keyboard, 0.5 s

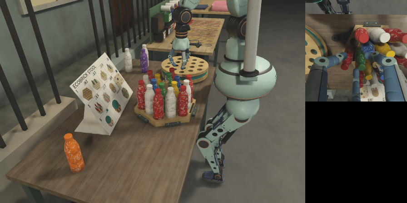R 131 486 1126, 0 100 0, -76 0 -66, 49, tips 0 -33 147, 29 16 147, -28 16 146. Base. Camera 724, -2 54 84, 100 4 0

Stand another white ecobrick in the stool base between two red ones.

B -1 -33 -0.1
